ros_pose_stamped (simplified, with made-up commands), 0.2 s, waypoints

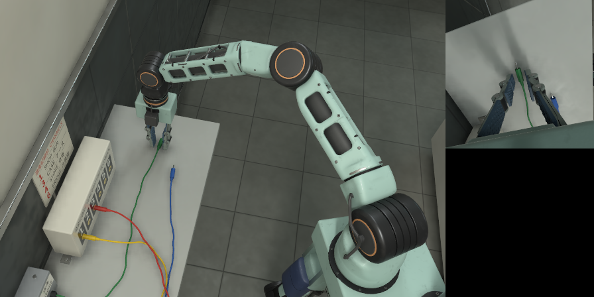R 415 -494 23, 0 0 -100, -92 40 0, 26. Base. Camera 455 337 1123, -16 -57 -81, -98 19 6
pose: {position: {x: 0.4146, y: -0.4937, z: 0.0232}, orientation: {x: -0.548, y: 0.836, z: 0.001, w: 0.001}}
gripper: {position: 0.0256}
base: {forward: 0.0000, left: 0.0000, turn_left: 0.000}

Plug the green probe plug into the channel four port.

pose: {position: {x: 0.4148, y: -0.4933, z: 0.0218}, orientation: {x: -0.550, y: 0.835, z: -0.001, w: -0.001}}
gripper: {position: 0.0000}
base: {forward: -0.0005, left: 0.0003, turn_left: 0.000}
